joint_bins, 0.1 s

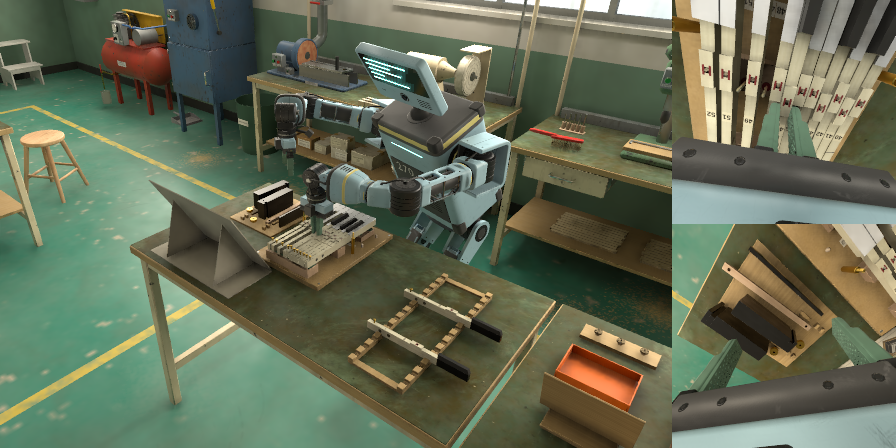R joints 126 54 -84 104 -81 102 -108, 490 -288 222, 0 0 -100, 35 94 0, 110. L joints 113 7 -89 75 87 -91 84, 538 -10 96, 0 1 -100, -27 96 1, 12. Torso joints 411. Base. Camera 1375 1306 1032, -49 -71 -50, -83 56 1

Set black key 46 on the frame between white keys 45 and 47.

128 128 128 128 128 128 128 255 128 128 128 128 128 128 128 0 128 128 128 128
